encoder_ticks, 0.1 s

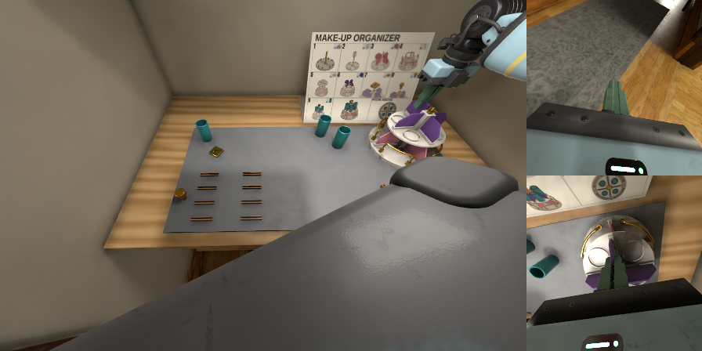R joints 141 82 -111 67 -88 93 4, 423 -691 956, 0 0 -100, -35 -94 -1, 3. L joints 30 19 -114 39 -85 45 -155, -161 267 388, -82 0 -57, 0 100 0, 0. Torso joints 397. Base. Head -25 56. Camera 182 -30 1288, 51 -24 -83, -42 -91 0
3651,2984,783,2807,1051,3106,2099,3,2388,2260,754,2493,1081,2559,284,0,397,0,0,2048,1763,2685

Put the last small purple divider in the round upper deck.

3645,2985,782,2809,1053,3099,2100,0,2388,2260,754,2493,1081,2559,284,0,397,0,0,2048,1763,2685
